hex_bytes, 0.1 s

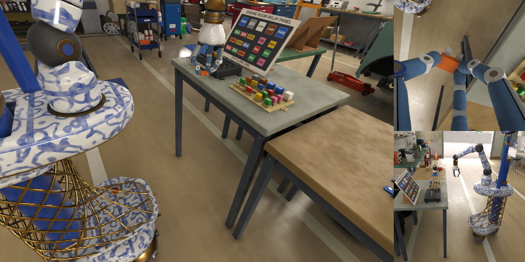R 56 255 652, -1 100 0, 91 1 42, 15, tips 0 -36 146, 6 3 146, -4 3 146. Base. Camera 1254, 4 63 77, 100 -7 0

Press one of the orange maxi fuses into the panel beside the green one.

800800800800800800C828008008008008008008008008008C88247FD
